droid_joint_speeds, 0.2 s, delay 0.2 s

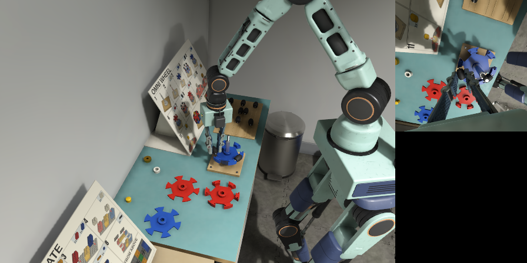R joints 43 36 23 117 -26 31 -100, 421 -171 93, 0 1 -100, -99 -14 0, 21. Torso joints 410. Base. Camera 603 796 996, -10 -76 -65, -99 12 0

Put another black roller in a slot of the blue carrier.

[-0.05, 0.06, -0.05, 0.00, -0.04, -0.06, 0.04, 1.00, 0.000, 0.000, 0.000, 0.00]
